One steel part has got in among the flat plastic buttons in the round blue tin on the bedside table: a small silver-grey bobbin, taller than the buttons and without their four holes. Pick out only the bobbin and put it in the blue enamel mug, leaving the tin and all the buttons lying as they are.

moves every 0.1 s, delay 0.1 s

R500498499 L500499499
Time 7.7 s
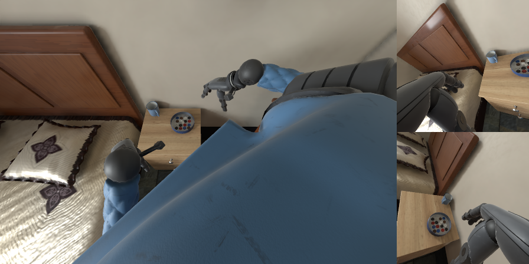C561 R515618353500600499429500571096t517487622i529606624m506607625r482607621e606571310 L442624291500600500571500429096t517513622i529394623m506393625r482393621e448615207

Rm500498500
Rm500481499r501490501
Rm500456486r504458495
R500499498i500499500m500444464r505437468
Rm500458457r504448448
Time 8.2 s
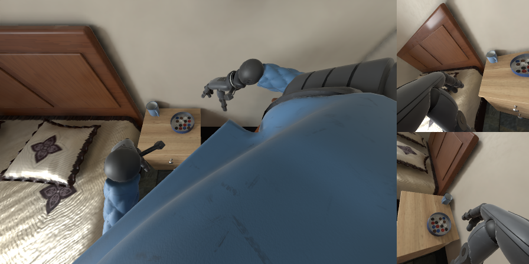C561 R515618353500600500429500571080t517487622i529606624m506563610r486564615e606571310 L442624291500600500571500429096t517513622i529394623m506393625r482393621e448615207

Rm500481468r501476453
Rm500495486
Rm500498493r500500492
Ri500499501m500500495
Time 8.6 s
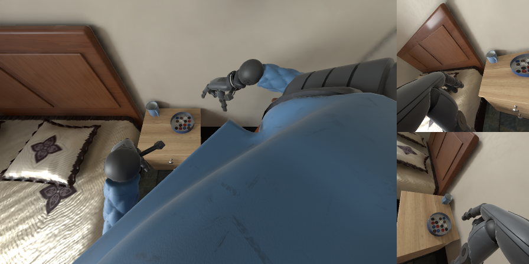C561 R515618353500600500429500571071t517487622i529605624m506544578r487540568e606571310 L442624291500600500571500429096t517513622i529394623m506393625r482393621e448615207

R496499502500498500500t500506502i499489502
R491501506500496500500t500511502i498483500m500500499
R484503510500493500500t500512502i499486499
R478504514500490500500t500511499i499490492
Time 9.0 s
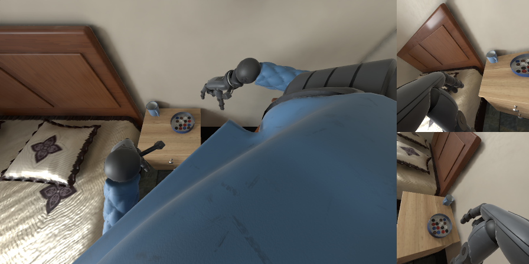C561 R511619356500600499425500566053t517497624i527589624m506544575r487540567e603569316 L442624291500600500571500429096t517513622i529394623m506393625r482393621e448615207

R475505517501488500500t500510494i499490486
R474506519501488500500t500510490i499490486e479491531
R474506520500488500500t500512485i499490491e475510521
R473506520500487501500t500511488i499491497e471524514
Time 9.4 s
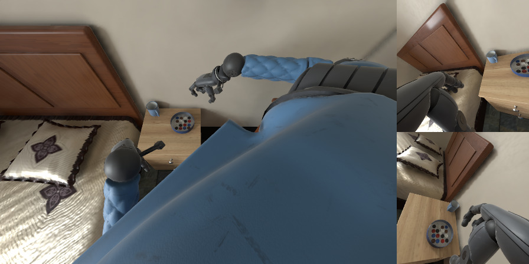C561 R500622365501600500414501551032t517511615i527576609m506544575r487540567e594567329 L442624291500600500571500429096t517513622i529394623m506393625r482393621e448615207

R471508519500486501500t500510493i500496500e468526512
R470509520500486500500t500506499e465524513
R470508520501486501500t500504499i499494498m500500499r500500499e462522512
R471509520501486501500t500499500i500498500m500501500r500500499
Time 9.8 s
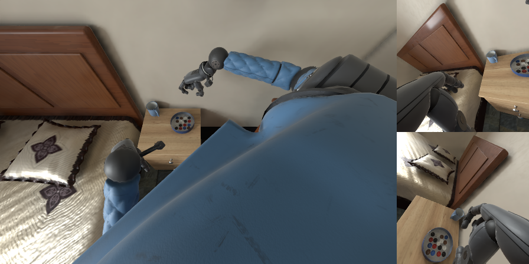C561 R487627374500600499405500532020t517521608i526571609m506544575r487540567e579577334 L442624291500600500571500429096t517513622i529394623m506393625r482393621e448615206

R472510520501486500500t500503499i500498500m500501500r500501500
R472513519501486500500t501504499i500496499m500500499r500500499
R475513517501487500500t501513497i499488495m500500497r500500497
R480514514501489500500t500501500i500501500m500499500r500500501
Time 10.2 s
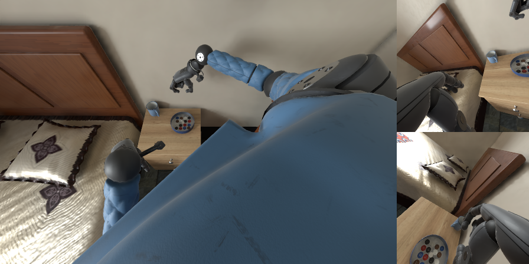C561 R474633383500600500401500511012t518525607i526564607m506544574r487540565e560583339 L442624291500600500571500429096t517513622i529394623m506393625r482393621e449615206

R486513509501491500500
R493511504500494500500m500500502r500500502
R497506501500497501500i500503501
R499502499
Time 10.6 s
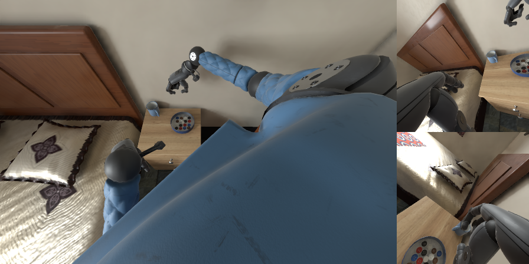C561 R470638386500600499400500501016t517524607i526569608m506544575r487541567e552585340 L442624291500600500571500429096t517513622i529394623m506393625r482393621e449615206

R500499499501500500500
hold
hold
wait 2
R501497498
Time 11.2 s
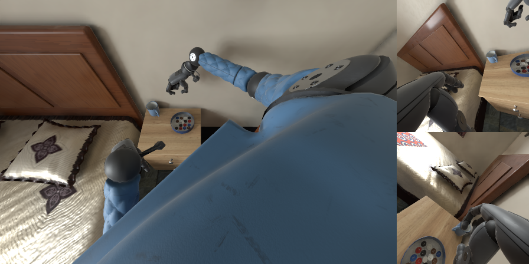C561 R470639387500600500400500501016t517524607i526569609m506544575r487540567e552585340 L442624291500600500571500429096t517513622i529394623m506393625r482393621e449615206

hold
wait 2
L500498498
R500501498
R500503498e498505501 L500499499e499504503
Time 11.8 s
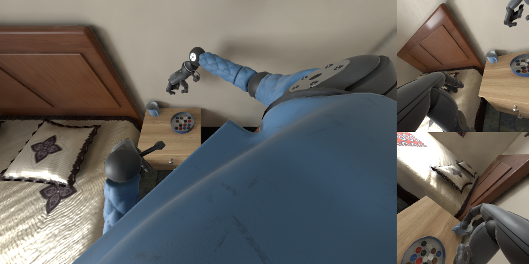C561 R470639387500600500400500501016t517524607i526569609m506544575r487540567e552585339 L442623291500600500571500429096t517513622i529394623m506393625r482393621e449615206

Re498505502 L500500499e499505504
hold
hold
hold
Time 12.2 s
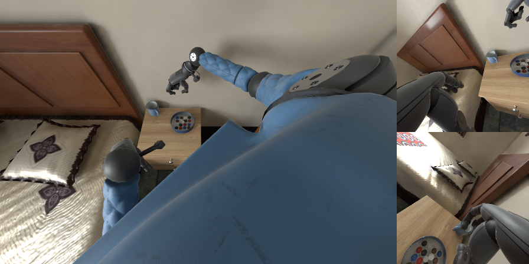C561 R470638386500600500400500500016t517524607i526569609m506544575r487540567e552584339 L442622291500600500571500429096t517513622i529394623m506393625r482393621e449615207

hold
R500500499
R500508499
R500518498
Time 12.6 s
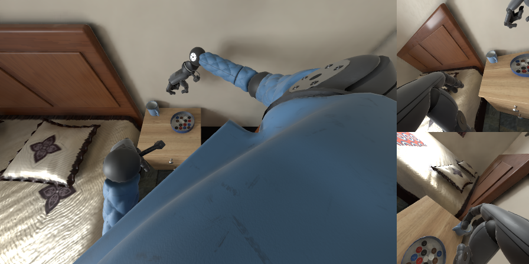C561 R470639386500600500400500501016t517524607i526569609m506544575r487540567e552585339 L442622291500600500571500429096t517513622i529394623m506393625r482393621e449615207

R500529498
R500536499
R500542498
R500545498
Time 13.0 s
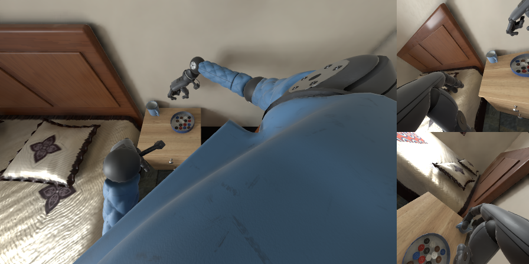C561 R470653386500600500400500501016t517524607i526569609m506544575r487540567e546590336 L442622291500600500571500429096t517513622i529394623m506393625r482393621e449615207

R500545499
R500543500
R500534499
R501524498
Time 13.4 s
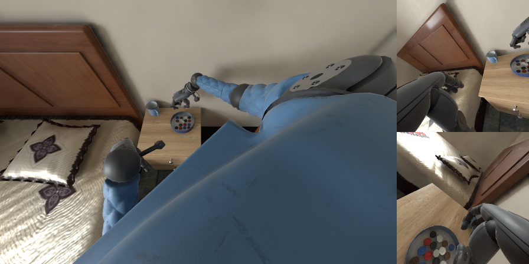C561 R470674386500600499400500501016t517524607i526569609m506544575r487540567e531592333 L442622291500600500571500429096t517513622i529394623m506393625r482393621e449615207

R502516500
R501508498e462480506
Re479487504
hold
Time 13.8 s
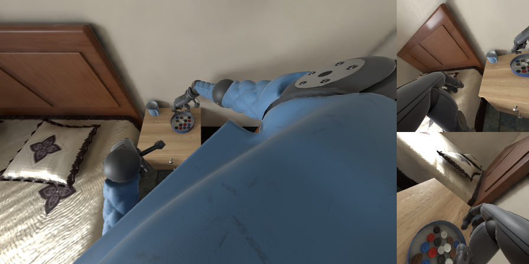C561 R470681386499600500400499501016t517524607i526569609m506544575r487540567e518586335 L442622291500600500571500429096t517513622i529394623m506393625r482393621e449615207

R502498498
hold
hold
hold
hold
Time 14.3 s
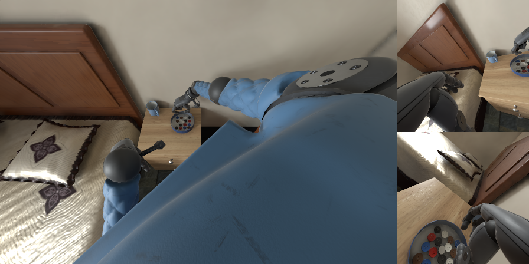C561 R470681386500600500400500501016t517524607i526569609m506544575r487540567e518586335 L442622291500600500571500429096t517513622i529394623m506393625r482393621e449615207

R500501498e506509499 L500502499e487502503
R501508497e513523496 L500509499e471507505
R501517497e504523499 L500518498e476514503
R501522499500500500500e491516503 L500523499e491519500
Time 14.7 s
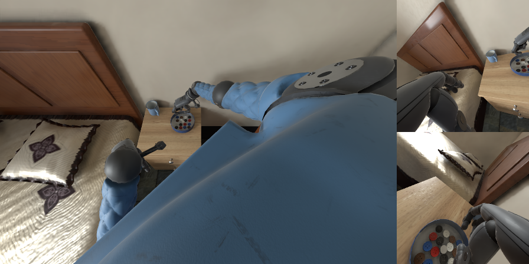C561 R471682385500600500400500501016t517524607i526569609m506544575r487540567e521589333 L443623290500600500571500429096t517513622i529394623m506393625r482393621e441614207

R500521499e494520503 L500522499e498522500
R500518498e508532496 L500518498e499521502
R500515499e513536493 L500516498e499520502
R501513498e514536493 L500515499e499520504
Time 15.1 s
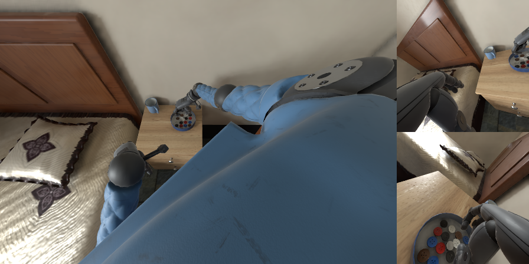C561 R473683384500600500400500500016t517524607i526569609m506544575r487540567e525593330 L445624288500600500571500429096t517513622i529394623m506393625r482393621e443614205

R500507499e514532493 L500509499e498517506
Re506516496
R500497499
hold
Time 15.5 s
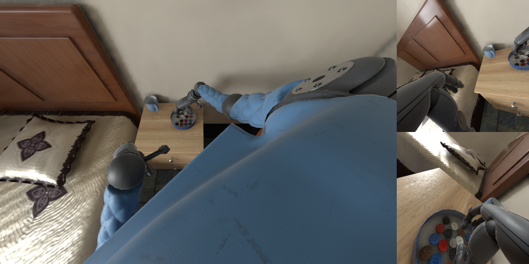C561 R474680383500600500400500500016t517524607i526569609m506544575r487540567e530597327 L446622287500600500571500429096t517513622i529394623m506393625r482393621e443614206

hold
hold
hold
R500497498 L500501499
Re505507498 L500504499e500505500
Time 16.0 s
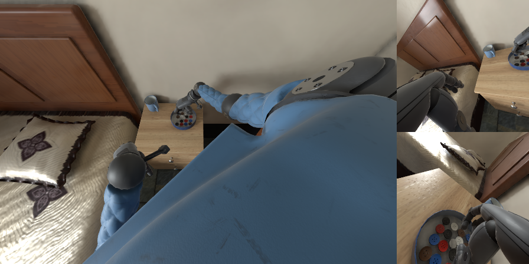C561 R474680383500600500400500500016t517524607i526569609m506544575r487540567e530597327 L446622287500600500571500429096t517513622i529394623m506393625r482393621e443614205

Re508513498 L500506498e500508501
Re509516498 L500508499e499511502
R500497500e509517498 L500510499e499512502
Re510518499 L500512499e499514502
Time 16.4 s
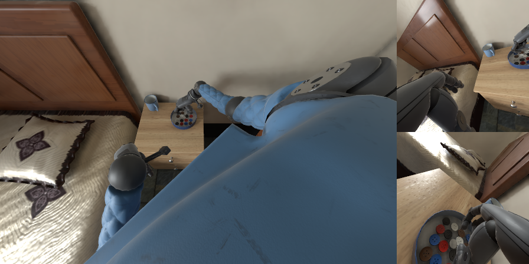C561 R475676382500600500400500500016t517524607i526569609m506544575r487540567e536600325 L447622287500600500571500429096t517513622i529394623m506393625r482393621e444615205

Re511519499 L500514499e499516502
Re510521500 L500516499e499518502
R500497499e510522501 L500517498e498519502
Re510522501 L500518498e498520502
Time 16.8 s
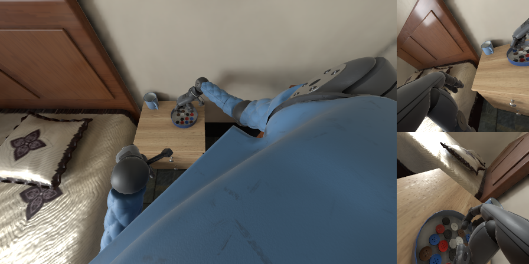C561 R477669380500600500400500500016t517524607i526569609m506544575r487540567e543602323 L449622285500600500571500429096t517513622i529394623m506393625r482393621e445616203

Re509521502 L500519499e499521502
Re508521503 L500521499500500499500e499521502
Re507521504 L500523499499500499500e499522502
Re506520504 L500525499499500499500e499522502
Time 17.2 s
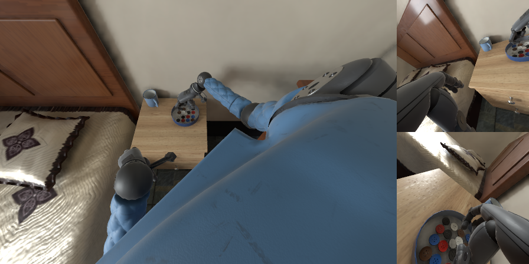C561 R479659377500600500400500500016t517524607i526569609m506544575r487540567e550603321 L451623282501600499571499429096t517513622i529394623m506393625r482393621e447617201

Re505520504 L500526500499500498500e499522501
Re505519505 L499526500498500498500e499522501
Re505518506 L499525499498500498500e499521502
R499499499e503518506 L500523499e499521502
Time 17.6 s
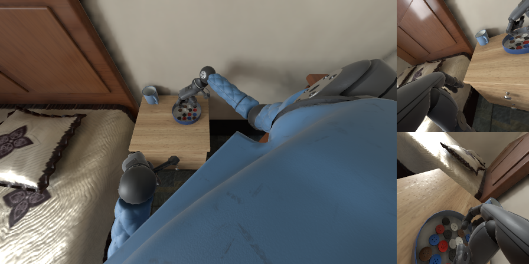C561 R482650374500600500400500500016t517524607i526569609m506544575r487540567e556602320 L454626279503600496571495429096t517513622i529394623m506393625r482393621e450617198

Re502518506 L500521499499500499500e499521503
Re502516505 L500519499498500499500e499518503
Re501513505 L500517499499500499500e499515502
Re501511504 L500515499499500499500e499513501
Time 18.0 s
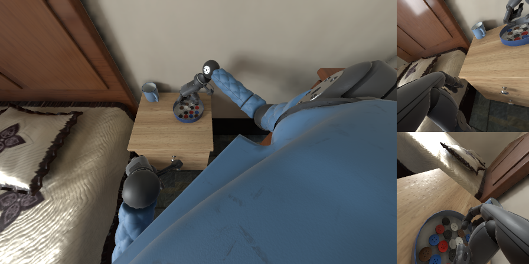C561 R485642371500600500400500500016t517524607i526569609m506544575r487540567e561601319 L457627276505600494570492429096t517513622i529394623m506393625r482393621e453617196

R500499499e500509504 L500512499499500499500e500511501
Re500506503 L500509499e500508501
R500499499 L500506499500500499500e499505500
L500503499e499503500
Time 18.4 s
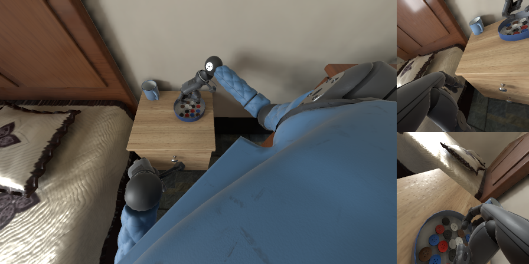C561 R487637370500600500400500500016t517524607i526569609m506544575r487540567e563600318 L458628275506600493570491430096t517513622i529394623m506393625r482393621e454616194

hold
hold
hold
R498507501
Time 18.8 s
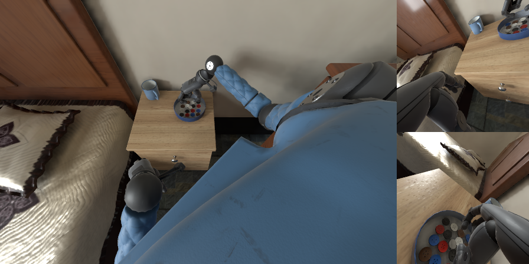C561 R487637370500600500400500500016t517524607i526569609m506544575r487540567e563600318 L459628275507600493570490429096t517513622i529394623m506393625r482393621e454616194

R496515502
R497519501
R499519500
R500516499501500500500
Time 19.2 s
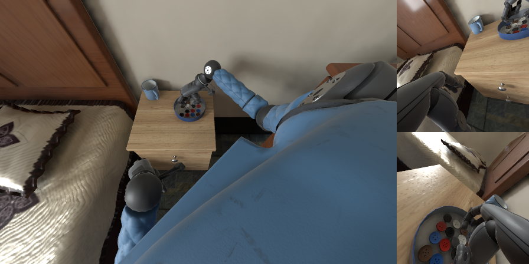C561 R486645371500600500400500500016t517524607i526569609m506544575r487540567e561601318 L459628275507600493570490430096t517513622i529394623m506393625r482393621e454616194

R500511499
R500507499
R500504499
hold
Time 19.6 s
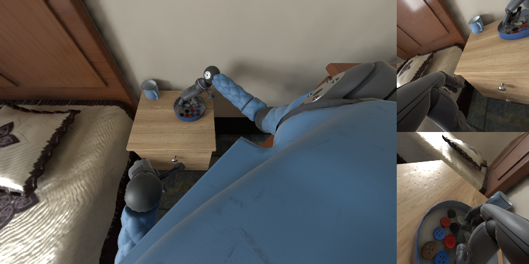C561 R486649371500600500400500500016t517524607i526569609m506544575r487540567e560602317 L459628274507600493570490430096t517513622i529394623m506393625r482393621e454616194

hold
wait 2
R501497499
hold
hold
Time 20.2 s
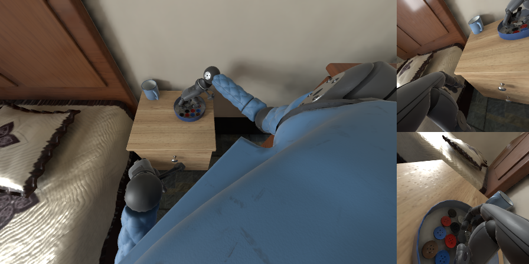C561 R486649371500600500400500500016t517524607i526569609m506544575r487540567e560602317 L459628275507600493570490430096t517513622i529394623m506393625r482393621e454616194

hold
Rt500505500i500495500
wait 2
Ri500495500
Rt500501500i500495500
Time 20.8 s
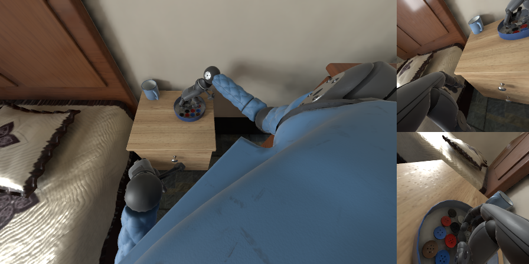C561 R486649371500600500400500500009t517528607i526564609m506544575r487540567e560602317 L459628275507600493570490430096t517513622i529394623m506393625r482393621e454616194

Rt500502500i500495500
Rt500501500i500498500
Ri500499499m500500499
Rt501502499i500497498m500500497r500500498
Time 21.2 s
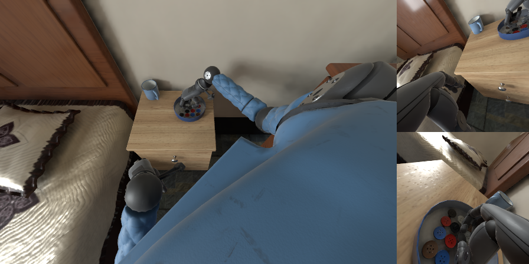C561 R486649371500600500400500500007t517529608i525560609m506544575r487540567e560602317 L459628275507600493570490430096t517513622i529394623m506393625r482393621e454616194

Rr500500497
R500497499t500504499i499496499m500500497
R500493499m500500497r500500497
R500487499501500500500m500500497r500500497
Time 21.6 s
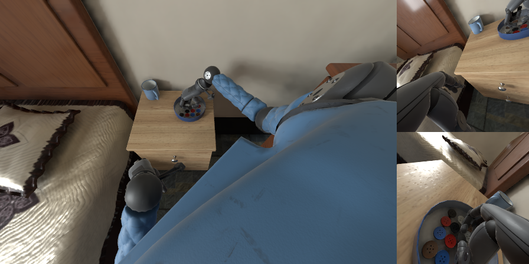C561 R486649371500600500400500500006t517529607i525559609m506544572r487540564e561601317 L459628275507600493570490430096t517513622i529394623m506393625r482393621e454616194

R499482499502500500500t501506498i500495498m500500497
R497476499504500500500i499494497m500500497r500500497
R494468501506500500500t501507497i499493497m500500497
R489463503507500500500
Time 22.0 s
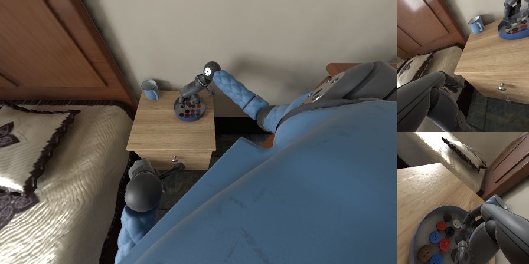C561 R485640371500600505400500500006t517529608i525559609m506544568r487541560e562600318 L459628274507600493570490430096t517513622i529394623m506393625r482393621e454616194

R481461506508500500500m500500497r500501498
R474464509509500500500
R468470512509499500500e470494514
R462477513508499500500t502507497m500501499r500501498
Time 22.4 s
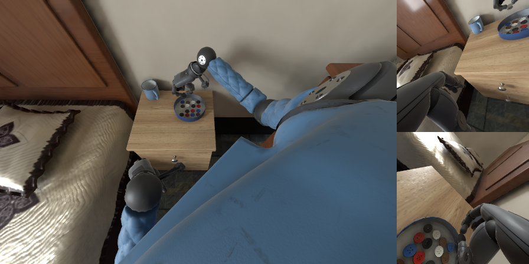C561 R475624375500598518400500500006t516529608i525559610m506544565r487541558e554597324 L459628275507600493570490430096t517513622i529394623m506393625r482393621e454616194

R459483515509500500500
R459489516509500500500
R458493516509500500500
R457498516509500501500
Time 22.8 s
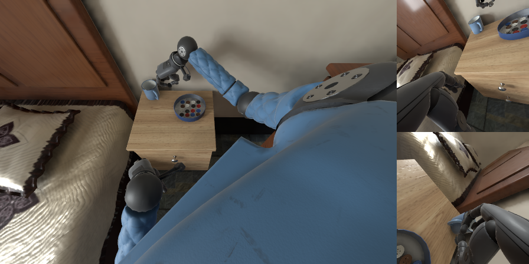C561 R457618383501595530400501500006t517529608i525559610m506545564r486542556e538593329 L459628274507600493570490430096t517513622i529394623m506393625r482393621e454616194

R457502516509500501500
R461506515509500500500
R467508512508500500500
R474509509507500501500
